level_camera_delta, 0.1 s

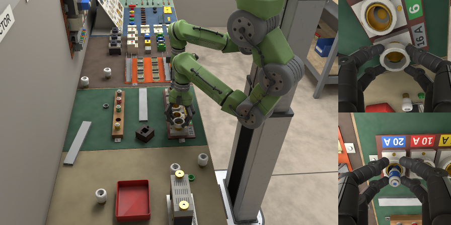R 53 842 1229, 0 100 0, 8 0 -100, 15, tips 18 -15 146, 18 15 147, -18 16 147, -18 -17 147. L 57 863 975, -4 99 -14, 96 0 -28, 31, tips 19 23 146, 18 -24 146, -18 -22 146, -18 24 146. Base. Camera 927, 1 64 77, 100 -2 0

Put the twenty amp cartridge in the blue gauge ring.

R500514500501500500501t500500500i500500500m500492498r500508497 L500510500500500500485t500491497i500515495m500513496r500484495 B500500500
